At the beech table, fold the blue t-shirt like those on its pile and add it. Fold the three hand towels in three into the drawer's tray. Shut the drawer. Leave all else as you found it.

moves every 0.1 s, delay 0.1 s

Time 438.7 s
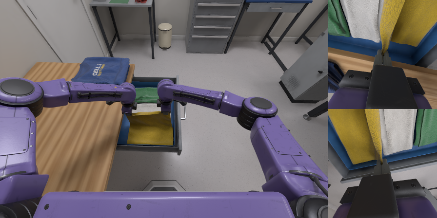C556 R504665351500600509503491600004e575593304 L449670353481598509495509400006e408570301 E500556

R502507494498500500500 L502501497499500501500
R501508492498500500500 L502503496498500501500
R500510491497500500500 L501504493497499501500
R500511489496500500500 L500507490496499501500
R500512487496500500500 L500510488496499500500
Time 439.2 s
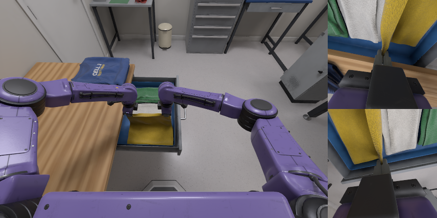C556 R505668348500600507504493600004e576595303 L450671351480598507495507400006e409570301 E500556

R500512486496500500500 L500513486496500500500
R499513485496500500500e501508497 L500514484496499500500
R500513485495500500500e501511496 L500514484496499500500
R500514485495500500500e501510496 L500514485496499500500
R500514485495500500500 L499513486496499500500
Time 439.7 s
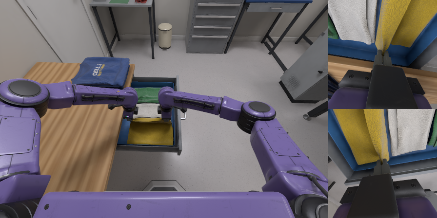C556 R505673343500600502503498600004e576597302 L450676346479598502497501400006e410572302 E500556

R499515485495500501500 L499513486495499500500
R499515484495500501500 L499513486495499500500
R499515484495500500500 L500513487495499500500e499510499
R500514485495500500500 L500512487495499500500
R500514486495500500500 L500511488495499500500
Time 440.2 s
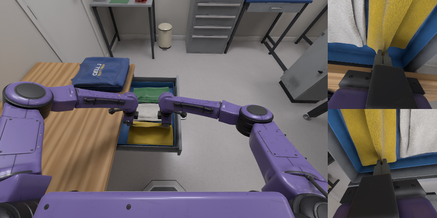C556 R505679336500600495503505600004e576600301 L450681340479598496498495400006e410575302 E500556

R500513486495500500500 L499510488496499500500
R499513486495500500500 L500510488496499500500
R499512487495500500500 L500510488496499500500
R500511488496500500500e499509496 L500509489496499500500
R500510489496500500500 L499508491496499500500
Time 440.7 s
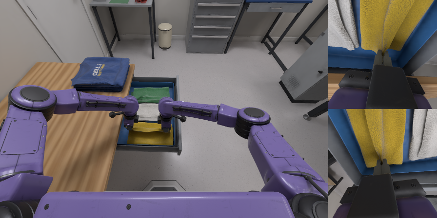C556 R505684331500599489503511599004e575603300 L450686335479597490499489401006e410578302 E500556

R500509490 L499507492
R500508491497500500500 L500506492497500500500
R500507492497500500500 L500505493
R500506493 L500504494498500500500
R500505495497500500500 L500504496498500501500
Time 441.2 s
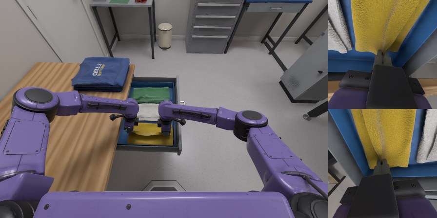C556 R505688327500599485503515599004e575606299 L449688332479597486500485401006e411580302 E500556

R500503496 L500503497
hold
hold
hold
hold
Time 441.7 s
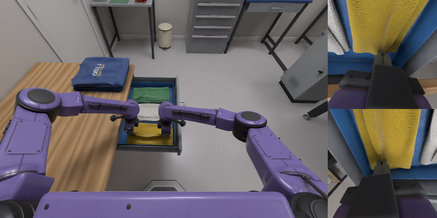C556 R505690326500598483503517598004e574606299 L449690331479596484500483401006e412580302 E500556

R501500500 L501499499
R502500500 L502499499
R503500499 L503500499
R503500499500500500510 L503500499500499500504
R503500498500500500505 L503500498
R502500497500500500504 L502499496500500500517
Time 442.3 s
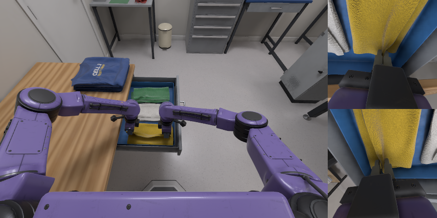C556 R505690325500598483503517598014e575606299 L450690331479596484500483401006e412580302 E500556

R502499495 L502499493
R501499492500500500512 L501499491500500500514
R501498490 L501499489
R501498489500500500511 L501498488500500500514e493499497
R501498490 L500498488e493499497
